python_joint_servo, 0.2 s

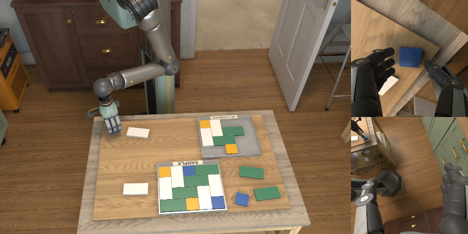R joints 78 120 -41 136 -70 47 172, 317 -376 1332, 40 46 -80, 74 -67 -1, 126, tips 0 -75 145, 23 74 147, 0 74 147, -23 74 147. L joints -22 6 5 127 22 -106 60, 316 317 892, 0 2 -100, -10 -100 -2, 59, tips 0 39 145, 23 -37 147, 0 -37 147, -23 -37 147. Torso joints 877. Base. Camera 596 1315 2063, -36 -56 -75, -84 54 0
right.servo_j([1.357, 2.103, -0.710, 2.371, -1.224, 0.819, 3.009])
right.gripper.move(0.126)
right.move_thumb(0.000, -0.075, 0.145)
right.move_index(0.023, 0.074, 0.147)
right.move_middle(0.000, 0.074, 0.147)
right.move_ring(-0.023, 0.074, 0.147)
left.servo_j([-0.387, 0.099, 0.096, 2.209, 0.383, -1.852, 1.052])
left.gripper.move(0.059)
left.move_thumb(0.000, 0.039, 0.145)
left.move_index(0.023, -0.037, 0.147)
left.move_middle(0.000, -0.037, 0.147)
left.move_ring(-0.023, -0.037, 0.147)
torso.move(0.877)
base.move(0.000, 0.000, 0.000)

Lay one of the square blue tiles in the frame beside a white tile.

left.servo_j([-0.389, 0.095, 0.096, 2.201, 0.384, -1.842, 1.049])
